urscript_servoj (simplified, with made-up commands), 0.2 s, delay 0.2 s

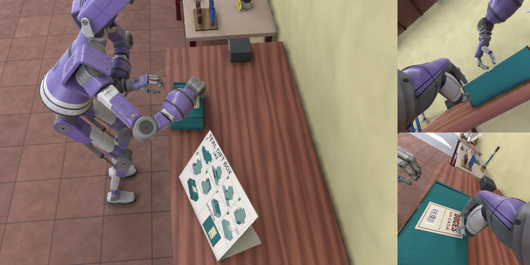R joints 76 42 -53 98 82 -69 -28, 497 -94 888, -6 2 -100, 32 95 0, 26, tips 15 26 124, 21 67 126, 4 68 125, -13 67 122. L joints 43 32 -102 118 -86 -97 96, 322 28 851, 86 -4 -50, -50 2 -86, 26, tips 15 -27 124, 21 -67 125, 4 -67 125, -13 -68 122. Torso joints 426. Base. Camera 421 -1482 2399, 4 62 -79, 100 -8 -2
right: servoj([1.3324, 0.7288, -0.9289, 1.7178, 1.4329, -1.2058, -0.4830])
right: rq_move(185)
right: set_thumb([0.015, 0.026, 0.124])
right: set_index([0.021, 0.067, 0.126])
right: set_middle([0.004, 0.068, 0.125])
right: set_ring([-0.013, 0.067, 0.122])
left: servoj([0.7501, 0.5590, -1.7748, 2.0555, -1.5005, -1.6914, 1.6717])
left: rq_move(187)
left: set_thumb([0.015, -0.027, 0.124])
left: set_index([0.021, -0.067, 0.125])
left: set_middle([0.004, -0.067, 0.125])
left: set_ring([-0.013, -0.068, 0.122])
set_torso([0.426])
set_base([0.000, 0.000, 0.0000])

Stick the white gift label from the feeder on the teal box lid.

right: servoj([1.3513, 0.8551, -0.8601, 1.8298, 1.5093, -1.2765, -0.4080])
right: rq_move(184)
right: set_middle([0.004, 0.068, 0.126])
left: servoj([0.7498, 0.5583, -1.7749, 2.0554, -1.5011, -1.6918, 1.6709])
left: rq_move(186)
left: set_thumb([0.015, -0.026, 0.124])
left: set_index([0.021, -0.067, 0.126])
left: set_ring([-0.013, -0.068, 0.121])
